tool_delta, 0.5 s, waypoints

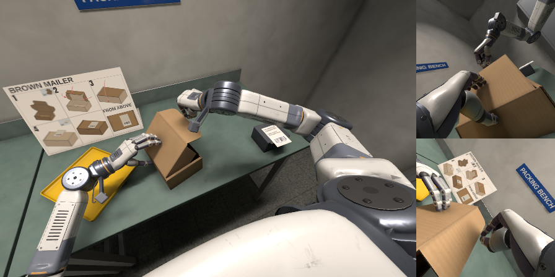R -78 374 436, -16 92 35, -79 -33 52, 0, tips 15 41 123, 17 52 125, 6 44 68, -10 41 60, -21 40 54. L -206 468 333, 63 61 48, -44 79 -43, 84, tips 15 2 125, 21 -96 125, 4 -97 125, -12 -96 122, -28 -96 107. Base. Head -26 49. Camera 579, 0 76 65, 100 0 0

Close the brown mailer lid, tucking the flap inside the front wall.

R523495527495519508501t501503499i500497499m500500500r500500500l501500499 L500500500501500500498t501500499i500500500m499501500r500500500l500499500 B500500500
